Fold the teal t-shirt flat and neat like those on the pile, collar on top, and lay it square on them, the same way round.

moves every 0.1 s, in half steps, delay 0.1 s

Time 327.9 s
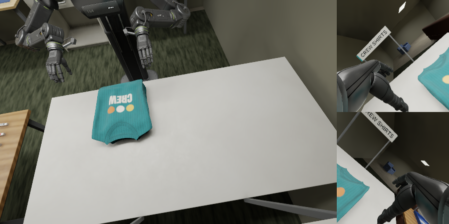C563 R367634375507588453512453413080t512493604i518586605m503585606r489586602l476585587e294631438 L461634389507588454487547587080t513507604i518414605m503415605r489414602l476415587e507636475

B439500500
B445500500
B452500501
B462500501
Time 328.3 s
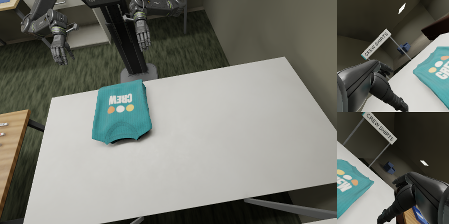C563 R364634401507588453512452413080t512493604i518586605m503585606r489586602l476585587e291631464 L458634415507588453487547587080t513507604i518414605m503415605r489414602l476415587e503636500

B473500500
B486500500
hold
hold
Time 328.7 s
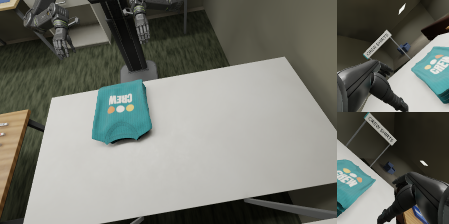C563 R362634411507588453512452413080t512493604i518586605m503585606r489586602l476585587e289632476 L457634425507588453487547587080t513507604i518414605m503415605r489414602l476415587e501636513

hold
hold
hold
hold
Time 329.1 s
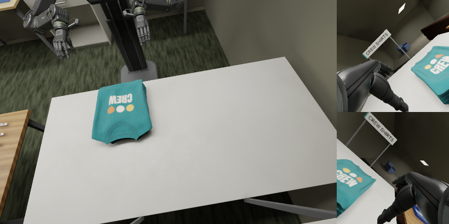C563 R363634410507588453512453413080t512493604i518586605m503585606r489586602l476585587e289631476 L457634423507588454487547587080t513507604i518414605m503415605r489414602l476415587e501636513

hold
hold
hold
hold
